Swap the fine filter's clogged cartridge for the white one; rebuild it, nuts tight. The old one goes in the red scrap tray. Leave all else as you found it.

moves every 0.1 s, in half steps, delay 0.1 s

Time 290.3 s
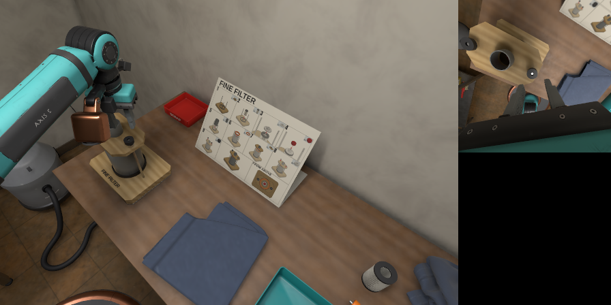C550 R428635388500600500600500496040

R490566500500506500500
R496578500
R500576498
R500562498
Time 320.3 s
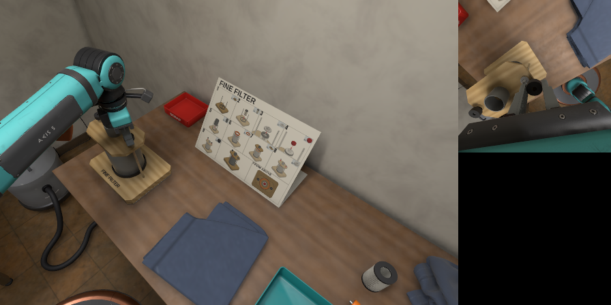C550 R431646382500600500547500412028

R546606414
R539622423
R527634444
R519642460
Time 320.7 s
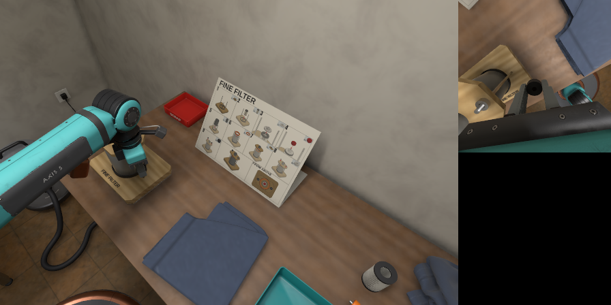C550 R439665367500600500547500412028

R510648478
R504648488
R500636496
R499618497
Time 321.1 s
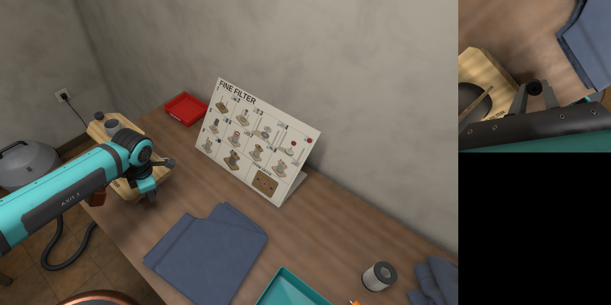C550 R441692363500600500547500412028

R499586497
R499558497
R498526499
R498510499
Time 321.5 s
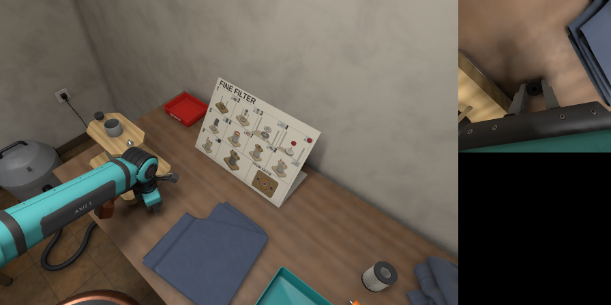C550 R441708363500600500547500412028

hold
hold
R499498497500500500511
hold
hold
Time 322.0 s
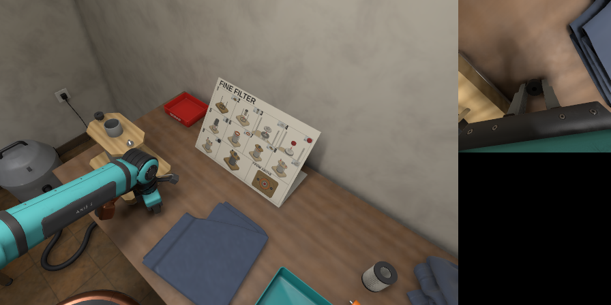C550 R440708363500600500547500412039

R500498500
hold
hold
hold
R499468497500500500496
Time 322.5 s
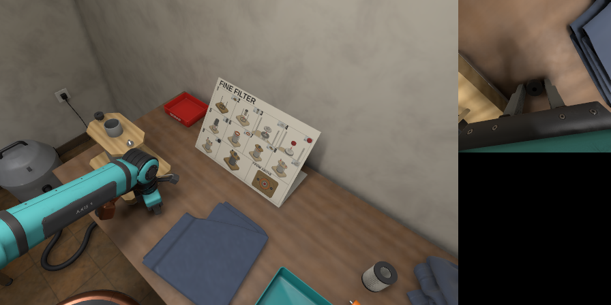C550 R441708363500600500547500412039

R498436499
R498394499
R497372501500502500500
R495372504500510500500
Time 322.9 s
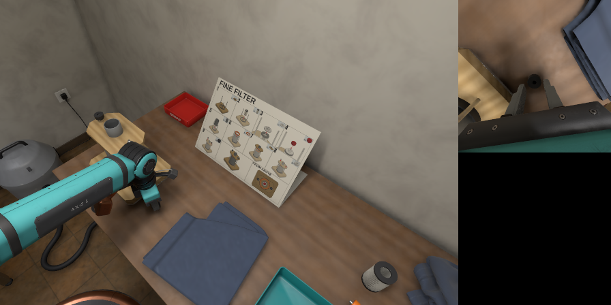C550 R440699363500600500547500412035

R494384511500526500500
R488394519500558500500
R483394527500592500500
R476396538500614500500
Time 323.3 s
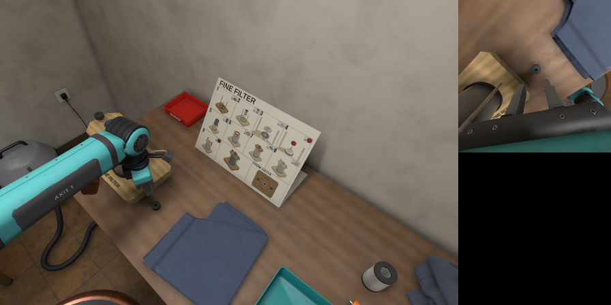C550 R440678365500600500533500406035

R473402548500618500500
R467412558500618500500
R462422567500616500500
R458430568502612499500
